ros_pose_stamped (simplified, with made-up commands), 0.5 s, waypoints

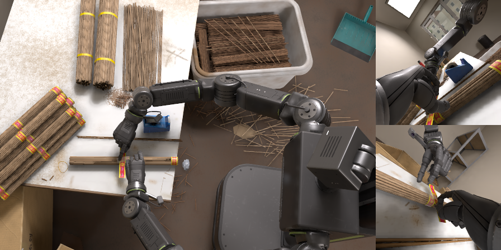R 641 -117 581, 11 30 -95, 35 88 32, 0, tips 27 66 79, 24 92 102, 5 34 54, -8 31 50, -19 31 46. L 579 -65 621, 12 -59 -80, -15 79 -60, 27, tips 13 -12 104, 13 -67 105, 5 -37 62, -8 -34 55, -18 -33 50. Camera 500 293 2024, -5 -34 -94, -99 -13 10
right_pose: {position: {x: 0.6415, y: -0.1172, z: 0.5813}, orientation: {x: 0.184, y: 0.970, z: 0.158, w: 0.029}}
right_gripper: {position: 0.0000}
right_thumb: {thumb_x: 0.0272, thumb_y: 0.0659, thumb_z: 0.0791}
right_index: {index_x: 0.0243, index_y: 0.0922, index_z: 0.1019}
right_middle: {middle_x: 0.0047, middle_y: 0.0340, middle_z: 0.0542}
right_ring: {ring_x: -0.0084, ring_y: 0.0313, ring_z: 0.0497}
right_little: {little_x: -0.0185, little_y: 0.0314, little_z: 0.0457}
left_pose: {position: {x: 0.5791, y: -0.0645, z: 0.6210}, orientation: {x: -0.090, y: 0.945, z: -0.313, w: 0.033}}
left_gripper: {position: 0.0271}
left_thumb: {thumb_x: 0.0125, thumb_y: -0.0123, thumb_z: 0.1044}
left_index: {index_x: 0.0131, index_y: -0.0668, index_z: 0.1050}
left_middle: {middle_x: 0.0052, middle_y: -0.0371, middle_z: 0.0620}
left_ring: {ring_x: -0.0080, ring_y: -0.0339, ring_z: 0.0550}
left_little: {little_x: -0.0178, little_y: -0.0328, little_z: 0.0497}

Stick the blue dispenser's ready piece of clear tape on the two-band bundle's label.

right_pose: {position: {x: 0.6409, y: -0.1170, z: 0.5793}, orientation: {x: 0.186, y: 0.970, z: 0.153, w: 0.030}}
right_thumb: {thumb_x: 0.0271, thumb_y: 0.0660, thumb_z: 0.0790}
right_index: {index_x: 0.0249, index_y: 0.0883, index_z: 0.1032}
right_middle: {middle_x: 0.0047, middle_y: 0.0331, middle_z: 0.0545}
right_ring: {ring_x: -0.0085, ring_y: 0.0314, ring_z: 0.0495}
right_little: {little_x: -0.0186, little_y: 0.0318, little_z: 0.0456}
left_pose: {position: {x: 0.5693, y: -0.0762, z: 0.6180}, orientation: {x: -0.076, y: 0.987, z: -0.139, w: 0.012}}
left_gripper: {position: 0.0268}
left_thumb: {thumb_x: 0.0126, thumb_y: -0.0121, thumb_z: 0.1044}
left_index: {index_x: 0.0131, index_y: -0.0670, index_z: 0.1050}
left_middle: {middle_x: 0.0052, middle_y: -0.0368, middle_z: 0.0616}
left_ring: {ring_x: -0.0079, ring_y: -0.0338, ring_z: 0.0542}
left_little: {little_x: -0.0174, little_y: -0.0329, little_z: 0.0491}
